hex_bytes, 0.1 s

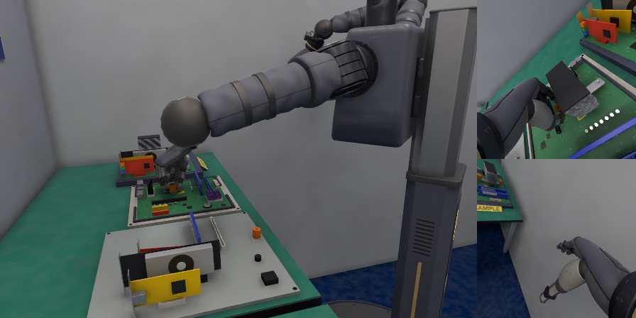R 240 95 1416, 0 100 0, -80 0 60, 96, tips 15 -12 123, 21 106 124, 4 106 125, -13 107 122, -28 104 102. L -209 348 920, 0 100 0, 98 0 17, 12, tips 15 -28 124, 15 -66 125, 6 -43 74, -10 -40 66, -21 -39 59. Base. Camera 388, -1 29 96, 100 3 0

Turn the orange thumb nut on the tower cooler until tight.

800800800800800800000800800800800800800800800800800800800800800800800800800800800800F408007E6800800816800800800800800800800800800800800800800
